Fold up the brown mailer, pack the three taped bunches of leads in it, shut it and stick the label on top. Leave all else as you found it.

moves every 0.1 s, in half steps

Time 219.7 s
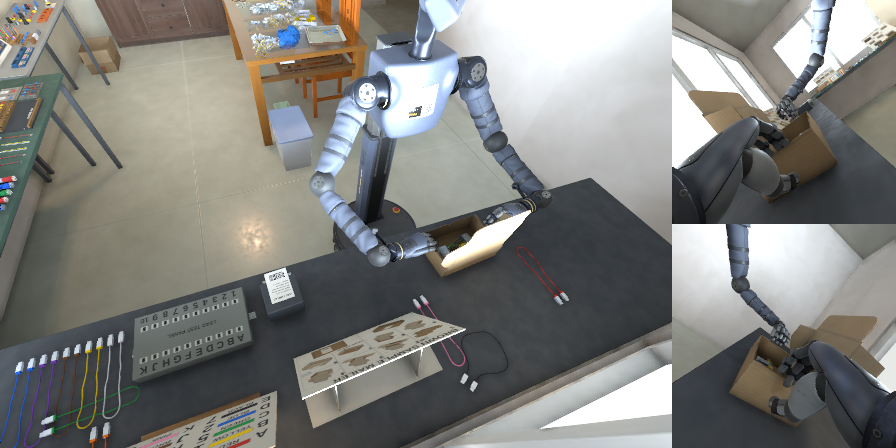C553 R584731398557578526573437527027t516520624i521573625m505552620r487575622l472576609e491690432 L656737429438573471567568529043t515480625i521423626m505421625r488425622l472423609e676706517

R469474466520520526500m499516505 Li499513498
R472482465520522526500m499517505 Li499513498m499519498
R475484464520524526500m499513503 Lm500519498
R474486466521524524500 Lm500520497
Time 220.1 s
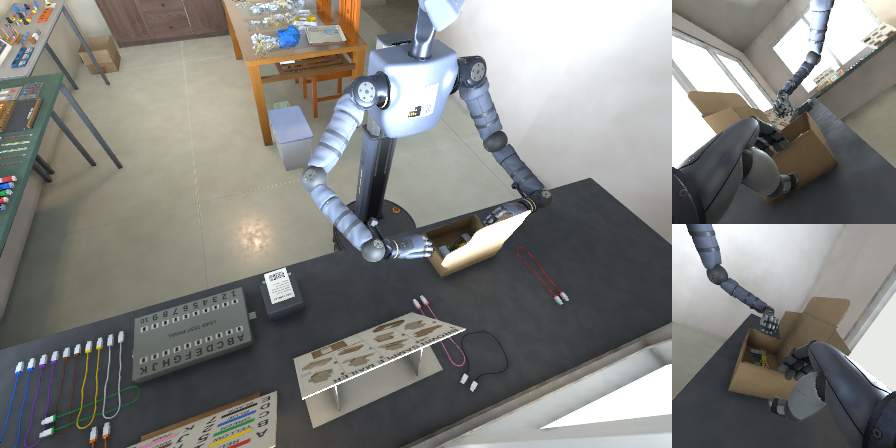C553 R577726392546584529586450507036t516520624i521573625m504569625r487575622l472576609e485683431 L656737429438573471568568528041t515480625i521425626m504423626r488425622l472423609e676706517

R476486465522524522500m500504500
R482490464522524522500t499499500i500501500m500503500l500501500 Li499512498
R490490462524526519500t499490500i500510500m500510500r500509500l500508500 Li499512497m500520496
R496490459523526516500t500490500i500511500m500510500r500510500l501507500 Lm500521496
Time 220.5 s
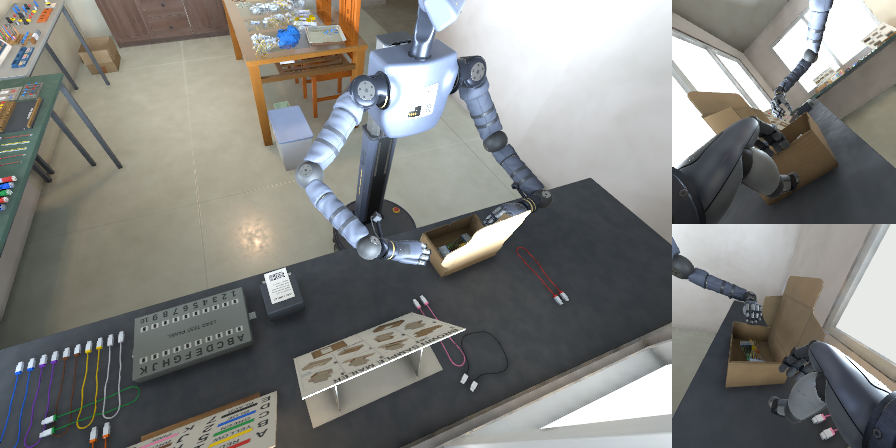C553 R572722386539585534592464483043t515518624i521576625m504576625r487577622l472579609e482677429 L655736429438573471568568528040t515480625i521426625m504424626r488425622l472423609e676706517

R504492458523528511500t500492500i500508500e504480486
R512492456523530509500m500503500l500504500 Li500512498m500521496
R519494456525530505500
R525494457524530502500 Li500511498m500521495
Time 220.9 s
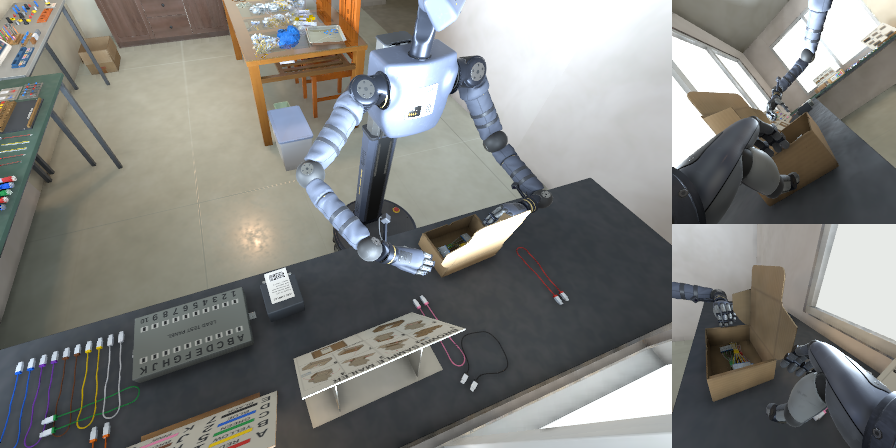C553 R573720378542581541588475459058t515510624i521584625m504584625r487585622l473586609e484674426 L655736429438573471568568528039t515480625i521427625m504424626r488425622l472423609e676706517

R528496456524530502500 Lm500522495
R528496456524532502500
R528496456523532500500
R527496458523532500500
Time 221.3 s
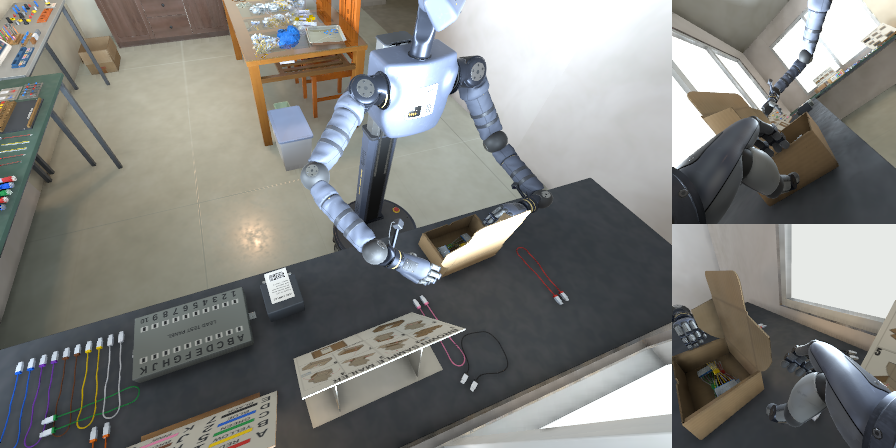C553 R579717371551574544576485436059t515510624i521584625m504584625r487585622l473586609e488674424 L655736429438573471568568528039t515480625i521427625m504424626r488425622l472423609e676706517

R528496456522530501500 Lm500523494
R531496455522530501500
R545498450521528500500e537486476
R560502440518522501500 Lm500523494
